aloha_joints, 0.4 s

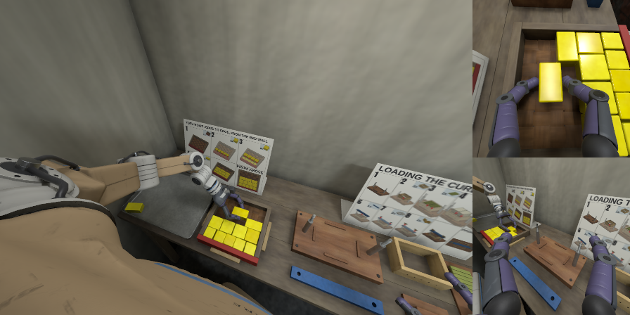R joints -17 31 23 102 -63 21 110, 359 -274 259, 63 77 -14, 77 -63 -1, 126, tips 0 -74 146, 0 74 147. L joints 37 34 -56 47 -57 16 96, 390 230 39, 11 -68 -72, -97 -23 7, 37, tips 0 26 146, 0 -28 146. Torso joints 678. Base. Head 33 45. Camera 82 44 730, 59 39 -71, 55 -84 0
[0.650, 0.591, -0.974, 0.822, -0.996, 0.282, 1.682, 0.29, 0.000, 0.026, 0.146, 0.000, -0.028, 0.146, -0.297, 0.533, 0.401, 1.782, -1.099, 0.364, 1.927, 1.00, 0.000, -0.074, 0.146, 0.000, 0.074, 0.147, 0.678, 0.000, 0.000, 0.000, 0.576, 0.784]

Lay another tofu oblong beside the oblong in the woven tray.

[0.881, 0.431, -1.222, 0.479, -1.174, 0.409, 1.824, 0.34, 0.000, 0.030, 0.146, 0.000, -0.029, 0.146, -0.299, 0.532, 0.402, 1.785, -1.099, 0.364, 1.928, 1.00, 0.000, -0.074, 0.146, 0.000, 0.074, 0.147, 0.678, 0.000, 0.000, 0.000, 0.576, 0.784]
